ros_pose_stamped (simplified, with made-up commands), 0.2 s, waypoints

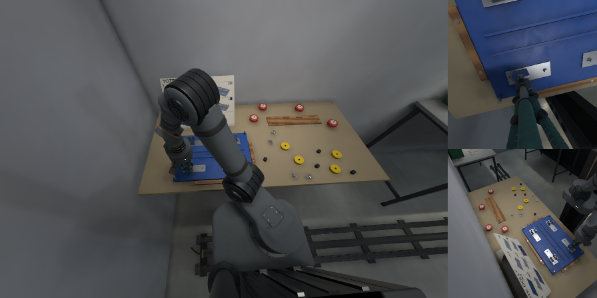R 363 320 55, 0 -2 -100, 50 -86 2, 10. Base. Camera 11 164 734, 56 -4 -83, -6 -100 0
pose: {position: {x: 0.3630, y: 0.3200, z: 0.0546}, orientation: {x: 0.965, y: 0.261, z: -0.001, w: 0.010}}
gripper: {position: 0.0100}
base: {forward: 0.0000, left: 0.0000, turn_left: 0.000}

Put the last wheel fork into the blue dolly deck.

pose: {position: {x: 0.3630, y: 0.3201, z: 0.0527}, orientation: {x: 0.965, y: 0.262, z: -0.004, w: 0.012}}
gripper: {position: 0.0196}
base: {forward: 0.0000, left: -0.0002, turn_left: 0.000}
